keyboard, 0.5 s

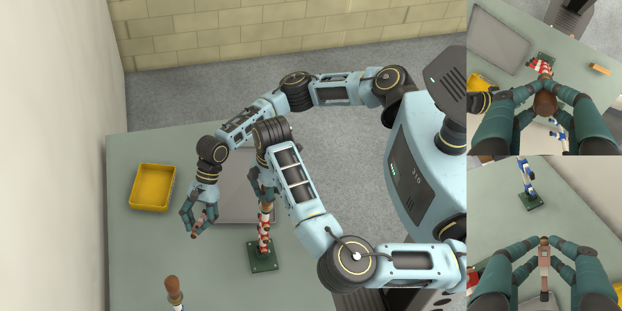R -112 1245 700, -22 77 -60, -94 0 34, 11, tips 18 -14 130, 19 14 131, -19 14 131, -19 -14 131. L 71 1054 687, 0 100 0, 55 0 -84, 0, tips 21 5 128, 19 -9 130, -19 -6 129, -19 7 129. Base. Camera 1403, -1 80 60, 100 1 0

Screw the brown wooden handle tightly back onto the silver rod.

L> f1 q13 z26 thumb 0 27 9 index 0 -33 14 middle 0 -34 14 ring 0 34 14
